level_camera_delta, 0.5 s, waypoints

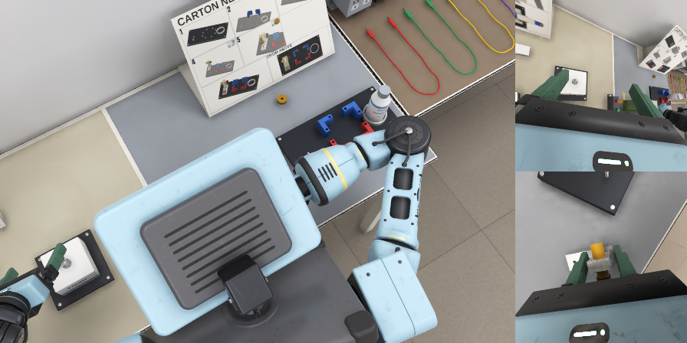R 70 1288 451, 13 93 35, 93 1 -37, 45. L -436 1044 233, -3 64 77, 87 -36 33, 110. Base. Camera 1331, 0 93 38, 100 0 0

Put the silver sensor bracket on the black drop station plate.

R500512502500500500500 L501499500500500500500 B500500500
